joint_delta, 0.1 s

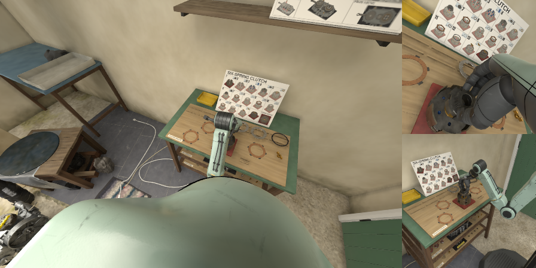R joints -14 13 127 -17 -107 18, 542 76 139, 0 0 -100, 97 -24 0, 36, tips 20 29 148, 30 84 150, 8 84 150, -14 51 67. Torso joints 611. Base. Camera 59 20 767, 53 25 -81, 43 -90 0

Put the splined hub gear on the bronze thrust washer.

R501484491504526506485t502524494i498486497m500490496r500500500 B500500500
